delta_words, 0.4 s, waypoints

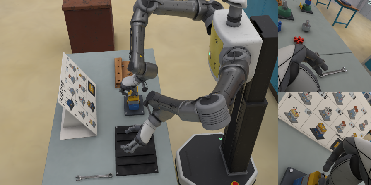R -89 1162 1294, 3 98 21, -98 -2 19, 5, tips 17 35 122, 18 67 124, 7 47 77, -11 43 71. L -97 1122 950, -78 59 23, 13 -21 97, 68, tips 12 -9 134, 26 -93 135, 7 -93 135, -11 -44 71. Base. Camera 1279, -2 66 75, 100 3 0

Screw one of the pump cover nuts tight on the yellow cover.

R down 2 away 1 ccw 28 close 5t501504500i501495499m500500503r500500501 L up 1 close 1t500500500i500500500m500499500r500500499 B500500501
